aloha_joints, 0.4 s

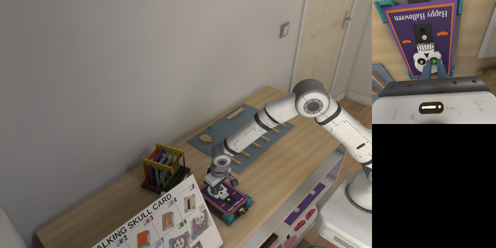R joints -38 41 98 -9 35 47, 534 345 53, 14 -1 -99, 3 100 0, 13. Torso joints 543. Base. Camera -34 1005 1049, 59 -54 -59, -70 -71 -5
[-0.663, 0.720, 1.708, -0.153, 0.616, 0.813, 0.12, 0.543, 0.000, 0.000, 0.000]

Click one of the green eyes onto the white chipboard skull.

[-0.663, 0.725, 1.706, -0.154, 0.613, 0.814, 0.26, 0.543, 0.000, 0.000, 0.000]
